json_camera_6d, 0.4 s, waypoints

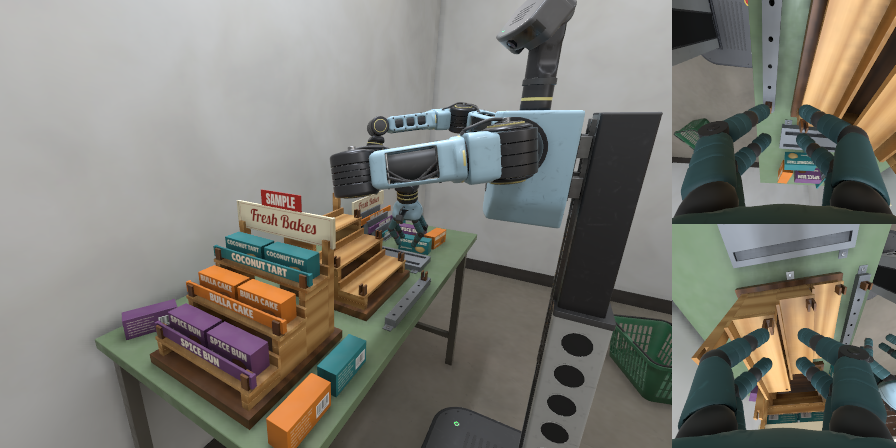R 116 -125 1211, -14 98 12, 76 18 -62, 28, tips 19 -22 131, 19 22 131, -19 22 131, -19 -22 131. L 221 45 1034, 12 86 49, -89 -13 44, 29, tips 19 23 131, 19 -22 131, -19 -22 131, -19 22 131. Base. Camera 532, 0 -95 -31
{"right": {"position": [0.116, -0.125, 1.211], "rotation": [0.636, -0.002, 0.772, 0.759, 0.185, -0.625], "gripper": 0.028, "thumb": [0.019, -0.022, 0.131], "index": [0.019, 0.022, 0.131], "middle": [-0.019, 0.022, 0.131], "ring": [-0.019, -0.022, 0.131]}, "left": {"position": [0.221, 0.045, 1.034], "rotation": [-0.445, 0.490, -0.750, -0.888, -0.132, 0.440], "gripper": 0.029, "thumb": [0.019, 0.023, 0.131], "index": [0.019, -0.022, 0.131], "middle": [-0.019, -0.022, 0.131], "ring": [-0.019, 0.022, 0.131]}, "base": [0.000, 0.000, 0.000]}

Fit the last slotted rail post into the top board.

{"right": {"position": [0.251, -0.250, 1.216], "rotation": [0.781, 0.050, 0.622, 0.595, 0.239, -0.767], "gripper": 0.029, "thumb": [0.019, -0.022, 0.131], "index": [0.019, 0.023, 0.131], "middle": [-0.019, 0.022, 0.131], "ring": [-0.019, -0.022, 0.131]}, "left": {"position": [0.309, 0.110, 1.129], "rotation": [-0.527, 0.482, -0.700, -0.840, -0.170, 0.515], "gripper": 0.030, "thumb": [0.019, 0.023, 0.131], "index": [0.019, -0.022, 0.131], "middle": [-0.019, -0.022, 0.131], "ring": [-0.019, 0.023, 0.131]}, "base": [0.000, 0.000, 0.000]}
